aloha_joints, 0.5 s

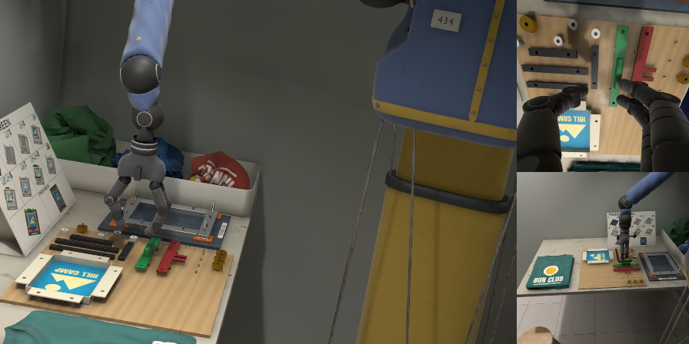R joints 47 88 -87 113 -53 -15 1, 412 -635 98, 0 1 -100, -31 95 1, 50, tips 0 -37 176, 15 35 178, -15 36 178. Torso joints 945. Camera 2032 233 803, -90 -33 -28, -38 91 15
[0.821, 1.542, -1.517, 1.967, -0.922, -0.267, 0.023, 0.33, 0.000, -0.037, 0.176, 0.015, 0.035, 0.178, -0.015, 0.036, 0.178, 0.945]

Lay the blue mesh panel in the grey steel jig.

[0.966, 1.354, -1.484, 1.692, -1.082, -0.188, -0.032, 0.33, 0.000, -0.037, 0.176, 0.015, 0.036, 0.178, -0.015, 0.035, 0.178, 0.945]
